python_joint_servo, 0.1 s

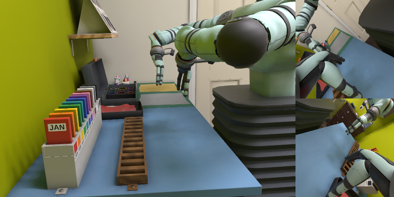R joints 53 78 -55 123 116 -59 -27, 389 -184 150, 12 0 -99, 1 100 0, 81, tips 12 -10 103, 18 89 104, 4 90 106. L joints 66 56 -66 133 -123 63 159, 323 41 151, 9 -1 -100, 4 100 -1, 81, tips 13 11 103, 18 -88 105, 3 -90 105. Torso joints 279. Base. Camera 489 883 345, -5 -97 -25, -100 6 -3
right.servo_j([0.933, 1.356, -0.955, 2.147, 2.028, -1.025, -0.468])
right.gripper.move(0.081)
right.move_thumb(0.012, -0.010, 0.103)
right.move_index(0.018, 0.089, 0.104)
right.move_middle(0.004, 0.090, 0.106)
left.servo_j([1.154, 0.976, -1.150, 2.318, -2.141, 1.098, 2.770])
left.gripper.move(0.081)
left.move_thumb(0.013, 0.011, 0.103)
left.move_index(0.018, -0.088, 0.105)
left.move_middle(0.003, -0.090, 0.105)
torso.move(0.279)
base.move(0.000, 0.000, 0.000)

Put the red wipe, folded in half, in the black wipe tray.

right.servo_j([0.932, 1.378, -0.954, 2.191, 2.035, -1.023, -0.437])
right.move_thumb(0.012, -0.010, 0.104)
left.servo_j([1.136, 1.041, -1.131, 2.352, -2.074, 1.100, 2.722])
left.move_index(0.018, -0.090, 0.104)
left.move_middle(0.003, -0.089, 0.105)
